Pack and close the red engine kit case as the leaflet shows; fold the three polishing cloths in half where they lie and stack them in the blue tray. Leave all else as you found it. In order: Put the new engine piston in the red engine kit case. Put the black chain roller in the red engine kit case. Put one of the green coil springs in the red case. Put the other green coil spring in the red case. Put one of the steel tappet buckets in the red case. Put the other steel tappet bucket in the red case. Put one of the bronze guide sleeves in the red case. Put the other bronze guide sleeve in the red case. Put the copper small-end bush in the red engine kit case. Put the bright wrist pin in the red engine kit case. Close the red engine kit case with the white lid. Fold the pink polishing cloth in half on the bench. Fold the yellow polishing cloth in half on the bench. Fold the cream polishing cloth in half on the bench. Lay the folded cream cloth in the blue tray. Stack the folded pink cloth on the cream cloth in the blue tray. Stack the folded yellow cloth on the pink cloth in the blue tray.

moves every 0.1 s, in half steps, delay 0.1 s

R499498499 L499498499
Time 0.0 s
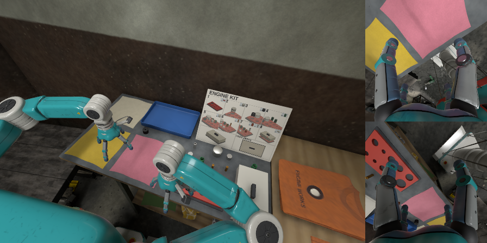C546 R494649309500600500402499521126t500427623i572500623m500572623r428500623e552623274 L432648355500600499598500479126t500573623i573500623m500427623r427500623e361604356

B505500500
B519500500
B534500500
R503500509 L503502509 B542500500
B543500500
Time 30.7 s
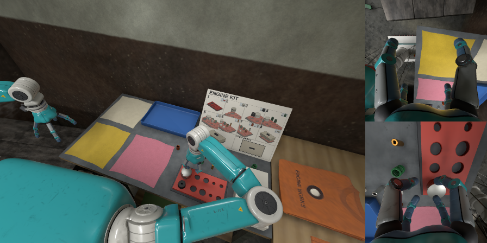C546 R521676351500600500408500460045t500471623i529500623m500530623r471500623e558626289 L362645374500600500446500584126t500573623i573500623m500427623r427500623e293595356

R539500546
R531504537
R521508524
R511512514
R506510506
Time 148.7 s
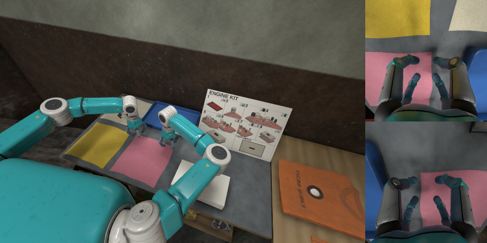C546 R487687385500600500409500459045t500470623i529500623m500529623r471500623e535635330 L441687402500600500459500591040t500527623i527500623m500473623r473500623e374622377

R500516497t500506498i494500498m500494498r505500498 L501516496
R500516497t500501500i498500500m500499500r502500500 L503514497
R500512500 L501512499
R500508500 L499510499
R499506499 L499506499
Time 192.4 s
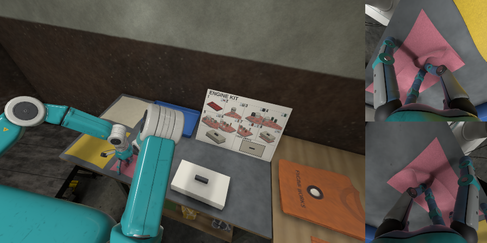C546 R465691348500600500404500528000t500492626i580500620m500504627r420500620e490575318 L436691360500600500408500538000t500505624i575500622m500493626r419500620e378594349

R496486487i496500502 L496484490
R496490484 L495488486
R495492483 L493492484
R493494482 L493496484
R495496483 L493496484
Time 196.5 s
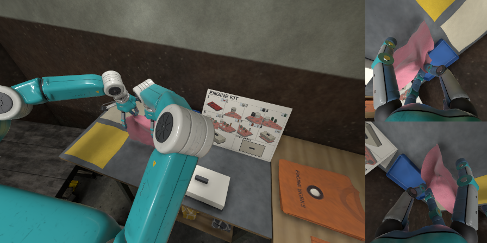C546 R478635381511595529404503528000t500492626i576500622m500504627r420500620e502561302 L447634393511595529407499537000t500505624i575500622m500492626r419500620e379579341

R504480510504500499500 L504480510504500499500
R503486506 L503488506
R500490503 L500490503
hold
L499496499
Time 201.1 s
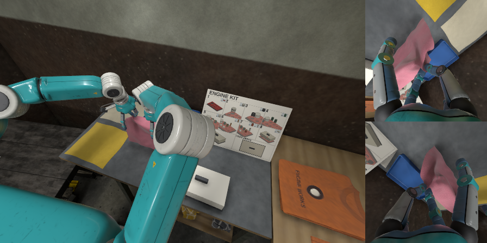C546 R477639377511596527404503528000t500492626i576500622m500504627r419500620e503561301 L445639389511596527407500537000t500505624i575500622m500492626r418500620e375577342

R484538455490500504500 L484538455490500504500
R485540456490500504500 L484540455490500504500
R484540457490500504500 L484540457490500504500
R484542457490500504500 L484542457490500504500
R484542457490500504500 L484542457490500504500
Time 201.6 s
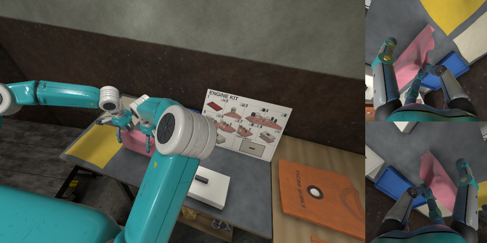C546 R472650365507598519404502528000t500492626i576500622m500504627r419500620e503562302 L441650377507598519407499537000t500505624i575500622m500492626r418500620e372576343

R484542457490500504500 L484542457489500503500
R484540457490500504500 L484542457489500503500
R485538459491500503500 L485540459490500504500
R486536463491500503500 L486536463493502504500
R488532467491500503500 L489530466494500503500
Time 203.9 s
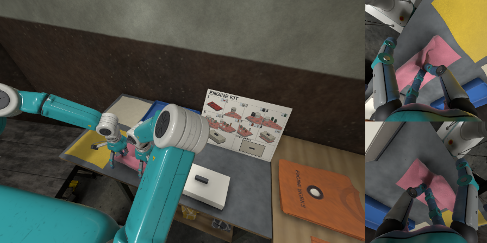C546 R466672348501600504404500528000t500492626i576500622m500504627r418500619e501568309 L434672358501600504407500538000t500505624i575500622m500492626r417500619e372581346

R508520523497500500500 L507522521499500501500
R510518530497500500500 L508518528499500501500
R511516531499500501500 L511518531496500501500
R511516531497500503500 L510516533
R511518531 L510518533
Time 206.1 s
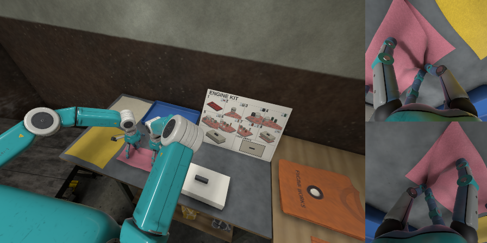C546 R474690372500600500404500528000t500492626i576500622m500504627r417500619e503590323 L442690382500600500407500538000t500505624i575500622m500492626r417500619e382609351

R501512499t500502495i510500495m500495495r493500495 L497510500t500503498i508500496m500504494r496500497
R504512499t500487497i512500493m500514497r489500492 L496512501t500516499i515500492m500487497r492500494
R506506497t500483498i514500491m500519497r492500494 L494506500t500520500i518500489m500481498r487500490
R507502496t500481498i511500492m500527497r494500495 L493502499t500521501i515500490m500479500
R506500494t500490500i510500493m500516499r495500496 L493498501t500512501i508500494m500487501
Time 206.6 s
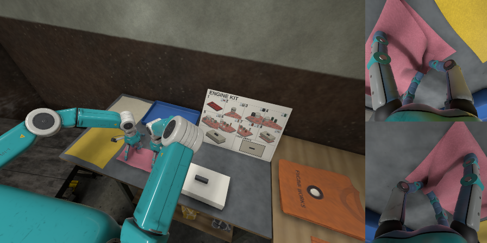C546 R475693372500600500404500528028t500477623i590500614m500518624r407500612e503592323 L441693382500600500407500538031t500523623i592500612m500478623r408500612e382610351

R504498496t500497500m500509499 L493498501t500505500i504500497r497500497
R506496497m500502500 L493498501r498500498
R506496497 L493498501r499500499
R504496496i501500499m500499500 L493498501
R504498496 L493498501
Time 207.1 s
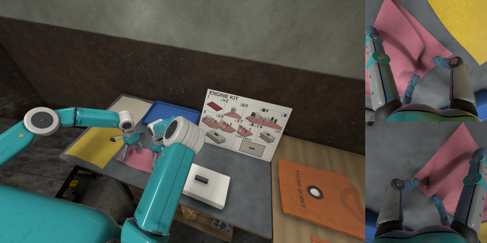C546 R476693371500600500404500528039t500474623i596500609m500527623r404500609e504591323 L439693383501600500407500538043t500528623i596500609m500472623r404500608e380609352

R506498497m500499500 L493498501
R506498497 L494498500
R504496496 L494498500
R504496496 L493498501
R504496499 L493498501m500501499
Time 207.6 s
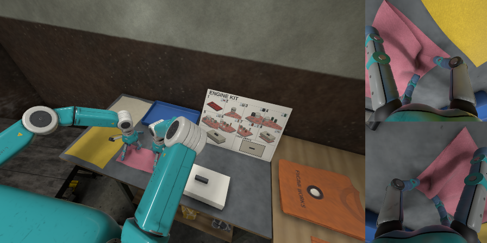C546 R478693370500600500404500528039t500474623i596500608m500526623r404500609e505591322 L437693384501600500407501538043t500528623i596500609m500471623r404500608e379609353

hold
L497496500m500502499
R500492497 L499492499m500501500
R500486497 L500486497
R500480497 L500478497
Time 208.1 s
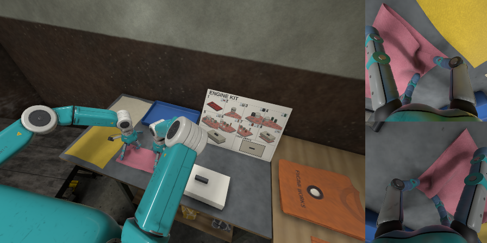C546 R478692370500600500404500528038t500474623i596500608m500526623r404500609e506590322 L437692384500600500407500538042t500528623i596500609m500473623r404500608e378608353

R499474499 L500474497
R499468499 L500468497
R500466497 L500466497m500499500
R500468497 L499468499
R500474497 L500474500
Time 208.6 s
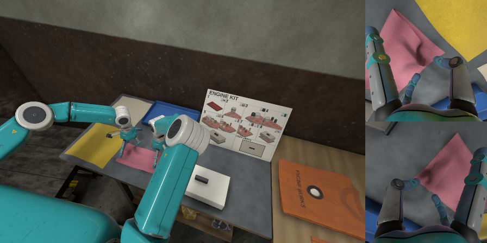C546 R478684370500600501404500528038t500474623i596500608m500526623r404500609e507586319 L437684384500600500407500538042t500528623i596500609m500472623r404500608e377603352

R499480499 L500480500
R499486499 L500486497
hold
hold
L500496500
hold
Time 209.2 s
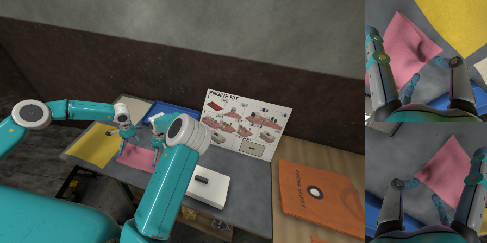C546 R478682370500600500404500528038t500474623i596500608m500526623r404500609e507585318 L437682384500600500407500538042t500528623i596500609m500472623r404500608e377602352

hold
hold
L500500497
L499500496499500499500
L499502493497500494500
L499504490497500491500
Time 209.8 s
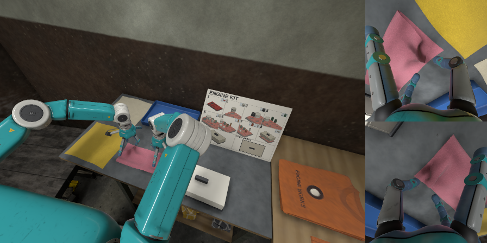C546 R478682370500600500404500528038t500474623i596500608m500526623r404500609e507585318 L437682383502600499407502538042t500528623i596500609m500472623r404500608e376602353

L499510487496500487500
L499514487493500484500
L500516486493500482500
L500516486493500482500
L499518487495500486500
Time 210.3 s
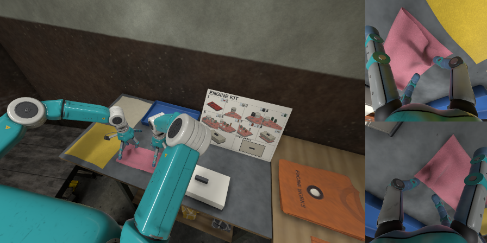C546 R478682370500600500404500528038t500474623i596500608m500526623r404500609e507585318 L437687380516598494409518537042t500528623i596500609m500472623r404500608e369603356

L500518492
L499516496
L500512497
L499506499
hold
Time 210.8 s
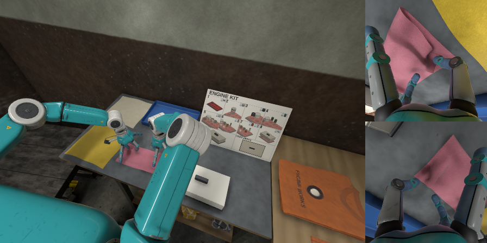C546 R478682370500600500404500528038t500474623i596500608m500526623r404500609e507585318 L437691379519598492409521537042t500528623i596500609m500472623r404500608e368606357

L500498500
hold
L499498501
L497498506
L496496510
L496496513
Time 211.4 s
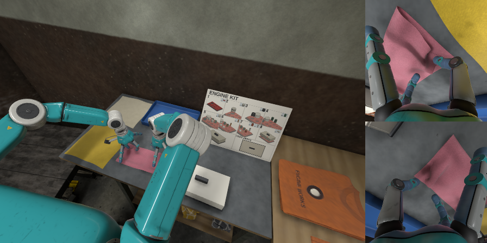C546 R478682370500600500404500528038t500474623i596500608m500526623r404500609e507585318 L437691380519598493409521537042t500528623i596500609m500472623r404500608e367606357

L496498516
L496498516
L496496516
L497496514
L497498511
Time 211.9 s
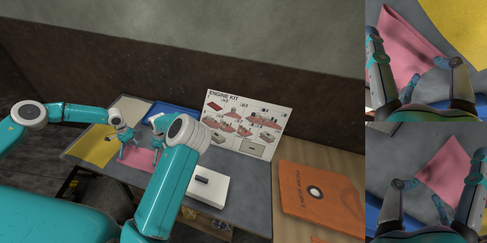C546 R478682370500600500404500528038t500474623i596500608m500526623r404500609e507585318 L436691385519598492409521537042t500528623i596500609m500472623r404500608e367609358

L497498508
L499494504
L500490500
L500484497
L500480497
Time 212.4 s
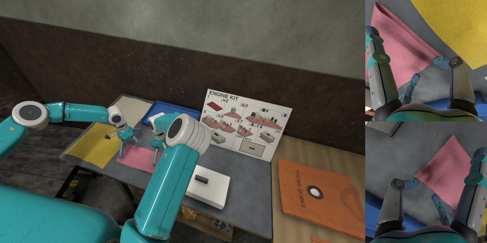C546 R478682370500600500404500528038t500474623i596500608m500526623r404500609e507585318 L435690386519598492409521537042t500528623i596500609m500472623r404500608e367608358

L499470496503500506500
L499462493506500511500
L500456492505500514500
L500456492505500517500
L500458492507500516500
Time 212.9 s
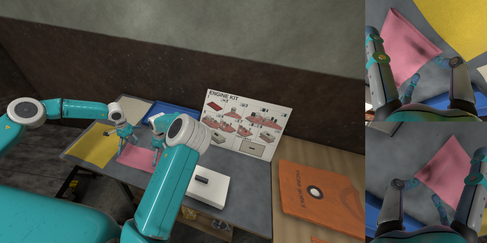C546 R478682370500600500404500528038t500474623i596500608m500526623r404500609e507585318 L435682385511599496408512537042t500528623i596500609m500472623r404500608e371601355

L500462492505500514500
L499470493504500510500
L500478494501500507500
L499486496501500504500
L500490497
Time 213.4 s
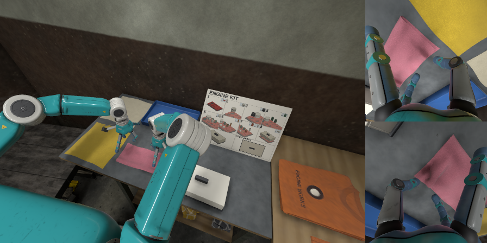C546 R478682370500600500404500528038t500474623i596500608m500526623r404500609e507585318 L435674384501600499407501538042t500528623i596500609m500472623r404500608e374597352

L499494499501500501500
hold
hold
B500500501
B500500510
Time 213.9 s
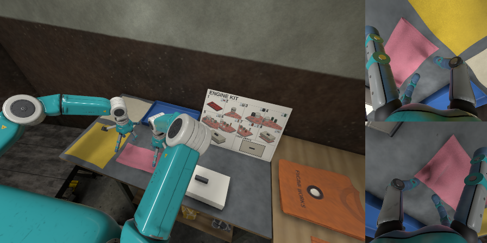C546 R478682370500600500404500528038t500474623i596500608m500526623r404500609e507585318 L435674384500600500407500538042t500528623i596500609m500472623r404500608e374596352

B500500526
R497496500 B500500544
L496496499 B500502556
B500504561
B500506562
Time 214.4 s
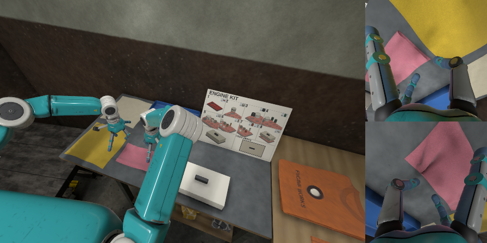C546 R464682379500600501401500515038t500474623i596500608m500526623r404500609e498585334 L419673386500600500403500525042t500528623i596500609m500472623r404500608e361596345

B500508555
R499498499 B500511542
B500513527
R503496497
R504494496500500500500 L504496496
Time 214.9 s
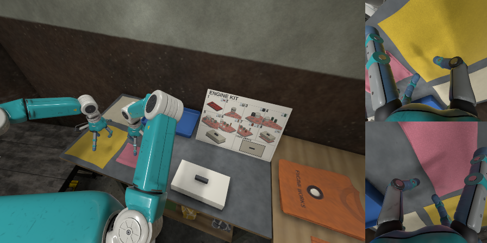C546 R446682386500600500400500500038t500474623i596500608m500526623r404500609e489585344 L401674387500600500400500510042t500528623i596500609m500472623r404500608e352596338

hold
hold
hold
hold
hold
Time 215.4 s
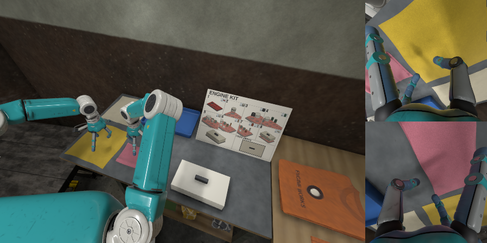C546 R446682386500600500400500499038t500474623i596500608m500526623r404500609e488585345 L401674386500600500400500509042t500528623i596500609m500472623r404500608e352596338

hold
L499498499500502500500 B500500500
R497496497500498500500 L497496500500504500500t500496499i499500501m500506499r501500501
R494494494500496500500 L493496499500506500500t500498500i500500499m500502500r501500500
R496496499500494500500 L491500503500512500500t500497499i499500500m500505499r501500501
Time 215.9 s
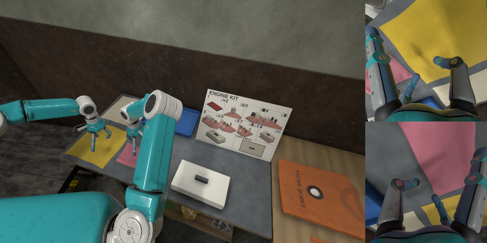C546 R445681385500600500400500498038t500474623i596500608m500526623r404500609e488585344 L400673386500600500401500511039t500526623i596500609m500474623r404500609e351597337

R494500500500492500500 L487502507500518500500t500501501i501500499m500499501r499500499
R489496494500490500500 L484498504501522501500t500501501i502500498m500499501r499500499
R485494493500486500500 L479500504501526501500t500501501i502500498
R482496496500482500500 L474502508500530500500i503500497
R479498496500480500500 L473504512500532500500i502500498
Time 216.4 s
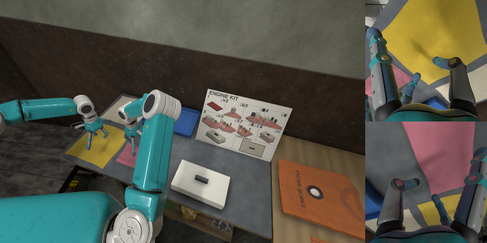C546 R443681385500600500401500488038t500474623i596500608m500526623r404500609e487585345 L395674388500600500405500530038t500526623i593500611m500474623r404500609e347598339

R477496494500478500500 L473502510500534500500i502500498
R476494493501476501500 L472500508500536500500
R473494493503476500500 L469502508500536500500
R472496494501476499500 L469504511500534500500i502500498
R472496494500474500500 L469504511501534501500
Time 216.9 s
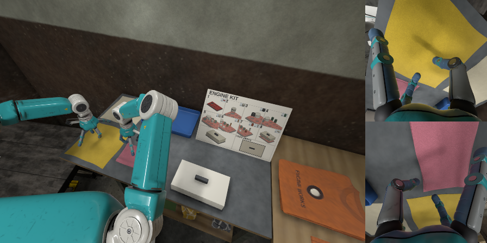C546 R436681384500600501406500467038t500474623i596500608m500526623r404500609e483586346 L388676391501600500419500559039t500526623i592500612m500474623r404500608e341600340

R475496494500474500500 L470502510500534503500i502500498
R473494493500476500500 L472500508499534501500i502500498
R473496493500476500500 L470502510500536500500
R475496494500474500500 L470504510500536500500
R475496494500474500500 L472502511500534500500i504500497
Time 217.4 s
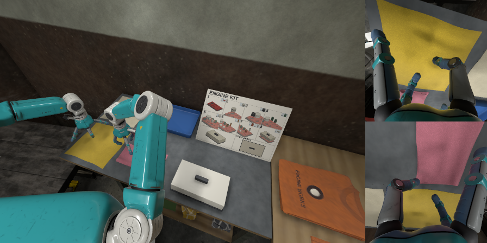C546 R429681383500600500416500446038t500474623i596500608m500526623r404500609e479588347 L380678395500600500443500582039t500526623i590500614m500474623r404500608e336603340

R475496494500474500500 L472502511501534501500
R475498494500476500500 L470504510501536501500
R476502493500476500500 L472502508500536500500i503500497
R477504494500474500500 L473504510500534500500i503500497
R482506496500474500500 L474506508500534500500i503500497
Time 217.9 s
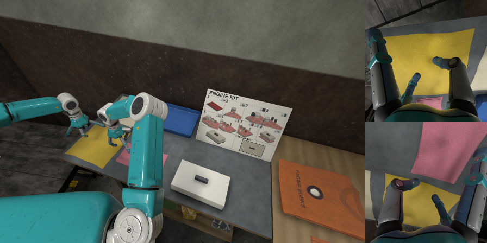C546 R422681381500600500431500427038t500474623i596500608m500526623r404500609e475591348 L372679398500600500473500596039t500526623i593500611m500474623r404500608e332606341

R484508496500476500500 L474508505500536500500i502500498
R484510496501476501500 L476510504500536500500
R484512496501476501500 L480514503501536501500
R487514496500478500500 L483516503501534501500i502500498
R492514497500480500500 L484518501499532501500i504500496
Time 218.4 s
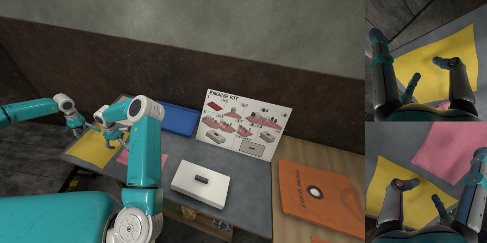C546 R418685381500600500450500413038t500474623i596500608m500526623r404500609e473595350 L366683400500600500506500600039t500526623i592500612m500474623r404500608e328609341

R493512496500482500500 L486518500500530500500
R494510497500486500500 L490516496500528500500
R494508497501490499500 L492514497500522500500
R497506497501492499500 L494512497500516500500
R499504499500494500500 L497508497500512500500
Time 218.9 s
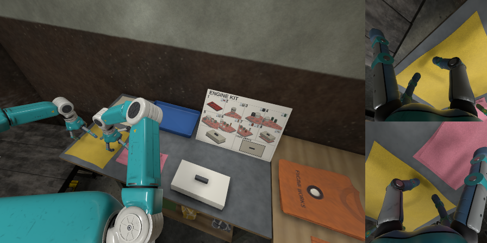C546 R416688380500600500462500407038t500474623i596500608m500526623r404500609e471598350 L363688400500600500530500595039t500526623i592500612m500474623r404500608e326613341

L497502497501508501500
R500498497500498500500 L499500499
R500498497
hold
hold
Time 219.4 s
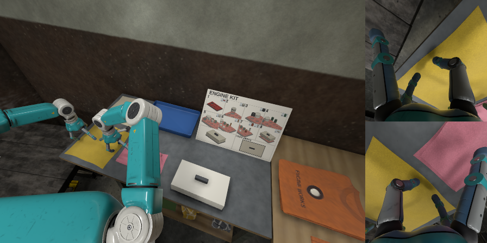C546 R416689380500600500465500406038t500474623i596500608m500526623r404500609e471598351 L362689400500600500535500594039t500526623i592500612m500474623r404500608e326613341

R499502499 L500502500
R499508499 L500506500
R499508499 L500508500
R499506499 L500506500
R499506499 L500504500
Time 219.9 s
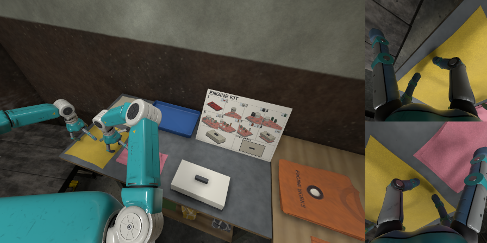C546 R415691380500600500465500406038t500474623i596500608m500526623r404500609e470600351 L362691400500600500535500594039t500526623i592500612m500474623r404500608e327615341

R499506499 L501504499
R499504499 L501502499
L501500499
R501500499 L499500499
L499500499
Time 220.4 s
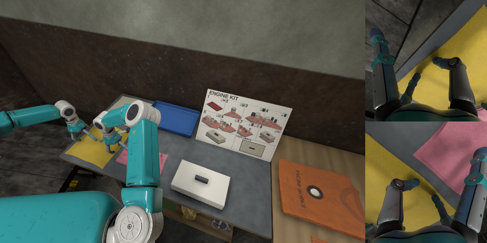C546 R415693380500600500465500406038t500474623i596500608m500526623r404500609e470601351 L362693400500600500535500594039t500526623i592500612m500474623r404500608e327616341

hold
R499498499 L501498499
hold
hold
R501498499
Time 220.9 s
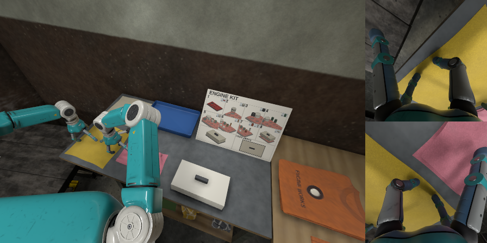C546 R415693380500600500465500406038t500474623i596500608m500526623r404500609e470601351 L362693400500600500535500594039t500526623i592500612m500474623r404500608e327616341

hold
hold
hold
Lm500501500
R499500499
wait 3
Rt500505500m500496500 Lt500494500m500506500
L500500500
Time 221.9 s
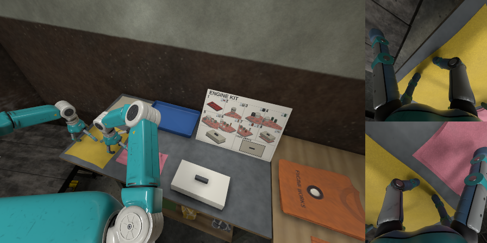C546 R415693380500600500465500406038t500475623i596500608m500525623r404500609e470601351 L362693400500600500535500594037t500525623i592500612m500475623r404500608e327616341

Rt500505500m500495500 Lt500494500
R501500499t500506500m500495500 Lt500494499m500502499
Rt500506500m500495500 Lt500494500m500501499
Rt500506499m500495500 Lt500495500
Rt500502499m500495500 Lt500495500
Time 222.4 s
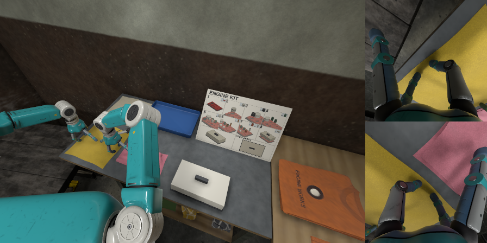C546 R415693381500600500465500406025t500481624i596500608m500519623r404500609e470601351 L362693400500600500535500594027t500515623i592500612m500475623r404500608e327616341

Rm500495500 Lt500495500
Rm500495500 Lt500495500m500501500
Rm500494500 Lt500495500
Rm500494500 Lt500494500
Rt500501500m500497499 Lt500494500
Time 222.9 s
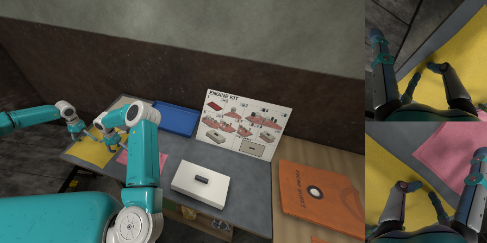C546 R415693380500600500465500406021t500481623i596500608m500515624r404500609e470601351 L362693400500600500535500594020t500509624i592500612m500475623r404500608e327616341

Rt500506498i498500502m500490495r501500501 Lt500494500
Rt500511495i495500504m500484491r503500503 Lt500494499
Rt500504500i500500499m500499500r500500499 Lt500493499
Rt500501502i501500499r499500499 L499500496t500495497m500507498r500500501
Rt500499503 Lt500493495i502500498m500513495r503500502
